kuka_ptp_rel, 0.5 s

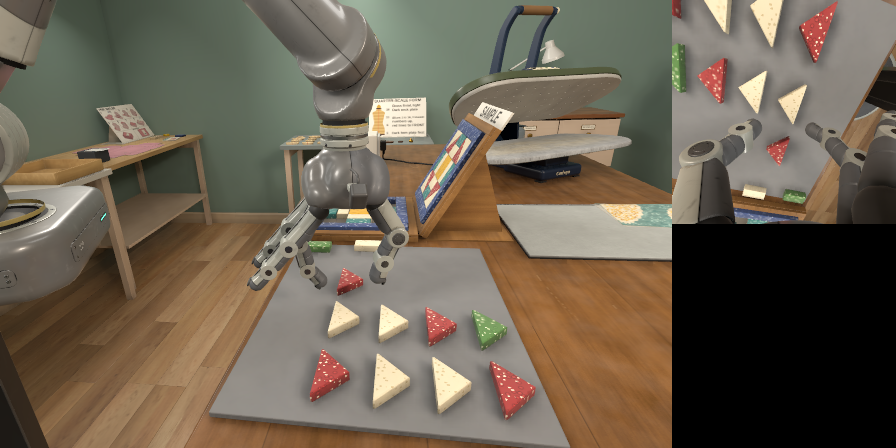R joints -10 26 -32 115 5 52 146, 516 -146 80, 0 0 -100, -98 22 0, 59, tips 0 -42 176, 30 123 158, 0 40 178, -30 125 157. Torso joints 790. Base. Camera 365 -609 340, 26 89 -36, 95 -30 -4

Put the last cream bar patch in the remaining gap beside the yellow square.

PTP_REL {A1 -12.50, A2 5.04, A3 -1.22, A4 -7.02, A5 1.82, A6 3.90, A7 16.43}
GRIP(59.8)
